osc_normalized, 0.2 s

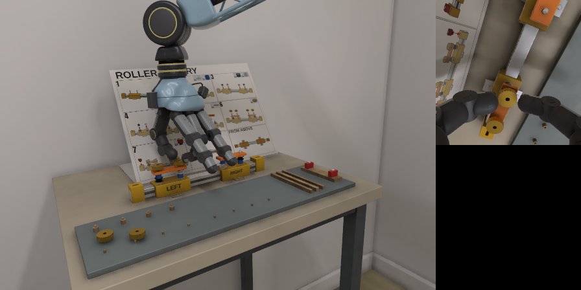R 823 -372 70, -1 1 -100, -85 53 1, 23, tips 0 -24 158, 30 122 159, 0 22 160, -30 125 157. Camera 618 261 272, 18 -95 -26, -98 -17 -5

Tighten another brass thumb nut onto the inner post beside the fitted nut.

[0.000, -0.002, -0.003, -0.001, 0.005, 0.469, 0.70, 0.000, 0.000, 0.000, 0.000, 0.000, 0.000, 0.000, 0.000, 0.000, 0.000, 0.000, 0.000]
